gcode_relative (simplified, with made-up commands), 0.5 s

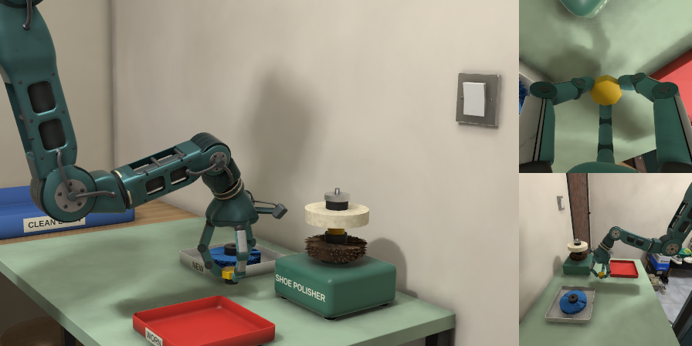R 427 180 55, -1 0 -100, -69 -72 1, 34, tips 0 -26 151, 23 13 151, -21 12 151. Base. Camera 305 -1165 479, 13 98 -17, 99 -13 1

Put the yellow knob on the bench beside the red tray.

G91 G1 X-0.2 Y-0.1 Z-26.9 A0.0 B0.0 C0.0 S21.7
M100 (thumb) 0.0 -21.6 9.6
M100 (index) 29.0 18.0 17.0
M100 (middle) -25.0 14.0 14.0
